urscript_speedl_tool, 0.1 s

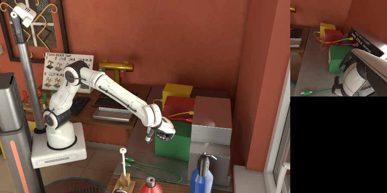R 29 905 1213, -25 95 20, 74 6 67, 16, tips 24 40 155, 24 94 156, 9 62 105, -14 57 94, -31 56 84. Base. Camera 1072, -1 48 88, 100 2 0

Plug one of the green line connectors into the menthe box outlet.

speedl(in_tool([-0.109, -0.050, 0.170, 0.04, -0.18, -0.86]), a=5)
rq_move(224)
set_thumb([0.000, 0.000, 0.000])
set_index([0.000, 0.000, 0.000])
set_middle([0.000, 0.000, 0.000])
set_ring([0.000, 0.000, 0.000])
set_little([0.000, 0.000, 0.000])
set_base([0.000, 0.000, 0.00])
